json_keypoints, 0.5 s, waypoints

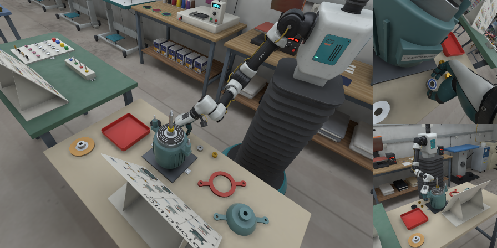R 420 -464 23, 0 0 -100, 50 -86 0, 38, tips 14 20 124, 24 72 125, 7 74 125, -10 43 56, -22 42 51. Base. Camera 1012 -185 770, -64 -28 -71, -47 88 8
{"arm": {"points": [419.9, -463.9, 142.6, 405.5, -438.7, 22.6, 434.8, -488.9, 22.6], "thumb": [14.4, 19.6, 124.1], "index": [24.1, 71.8, 125.3], "middle": [6.6, 73.7, 125.2], "ring": [-10.4, 43.0, 55.7], "little": [-22.0, 41.9, 50.9]}, "base": [0.0, 0.0, 0.000]}

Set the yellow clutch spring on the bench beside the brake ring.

{"arm": {"points": [445.8, -492.4, 260.2, 436.6, -467.7, 140.4, 469.3, -506.1, 140.6], "thumb": [15.4, 24.2, 124.1], "index": [23.4, 70.3, 125.3], "middle": [6.6, 71.1, 125.2], "ring": [-10.4, 40.4, 65.3], "little": [-21.1, 39.3, 59.5]}, "base": [-0.1, 0.2, 0.000]}
